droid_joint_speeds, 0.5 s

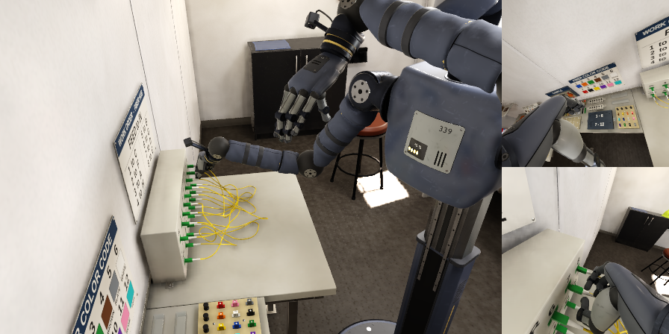R joints 12 26 34 81 -20 -76 89, 428 -702 1024, 39 -20 -90, -46 -89 0, 5, tips 17 32 106, 18 62 109, 6 44 65, -10 42 58, -22 41 52. L joints 128 5 -83 93 92 -97 88, 433 -86 1471, 0 0 -100, -100 0 0, 96, tips 15 12 123, 21 -106 124, 4 -106 125, -13 -107 122, -28 -104 102. Torso joints 911. Base. Camera 863 419 1787, -44 -73 -53, -84 54 -5

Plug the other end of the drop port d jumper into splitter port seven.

[-0.01, 0.00, 0.00, 0.01, 0.00, 0.00, 0.00, 1.00, 0.001, 0.008, 0.001, 0.000, -0.011, -0.001, 0.000, 0.001, 0.010, 0.000, -0.002, 0.013, 0.002, -0.003, 0.011, 0.00, 0.00, 0.00, 0.00, 0.00, 0.00, 0.00, 0.00, 0.000, 0.000, 0.000, 0.000, 0.000, 0.000, 0.000, 0.000, 0.000, 0.000, 0.000, 0.000, 0.000, 0.000, 0.000, 0.000, 0.000, 0.000, 0.000]
